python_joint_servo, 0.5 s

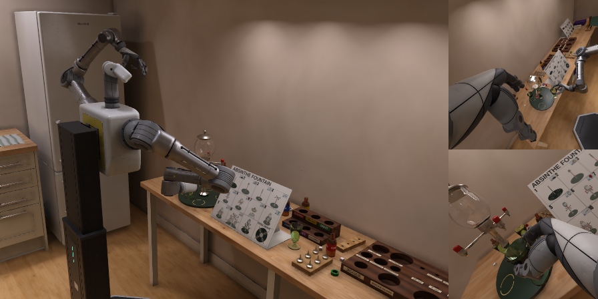R joints 49 34 -94 125 149 87 -5, 491 19 955, 54 77 -34, 82 -57 0, 47, tips 13 19 134, 26 84 135, 7 81 135, -11 47 60. L joints 14 106 51 115 138 -95 27, 343 354 1523, -9 -15 -98, -85 53 0, 99, tips 9 6 133, 26 -109 135, 7 -109 135, -11 -44 72. Torso joints 851. Base. Camera -669 -1614 1782, 62 72 -30, 76 -64 3
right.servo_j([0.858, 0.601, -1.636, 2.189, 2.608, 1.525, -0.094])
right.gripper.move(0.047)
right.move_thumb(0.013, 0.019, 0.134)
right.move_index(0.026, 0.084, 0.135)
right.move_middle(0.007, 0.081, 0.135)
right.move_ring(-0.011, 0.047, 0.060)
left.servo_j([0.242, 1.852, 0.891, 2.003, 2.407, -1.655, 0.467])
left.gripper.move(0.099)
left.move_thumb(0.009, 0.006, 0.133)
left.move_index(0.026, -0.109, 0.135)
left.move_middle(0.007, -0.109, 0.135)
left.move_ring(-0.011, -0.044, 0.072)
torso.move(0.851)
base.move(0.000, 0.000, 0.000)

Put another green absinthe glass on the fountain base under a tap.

right.servo_j([0.889, 0.299, -1.563, 1.972, 2.686, 1.541, -0.190])
right.gripper.move(0.032)
right.move_thumb(0.013, 0.051, 0.126)
right.move_index(0.024, 0.067, 0.132)
right.move_middle(0.006, 0.064, 0.130)
left.servo_j([0.242, 1.849, 0.892, 2.008, 2.406, -1.653, 0.470])
left.move_thumb(0.009, 0.007, 0.133)
torso.move(0.852)
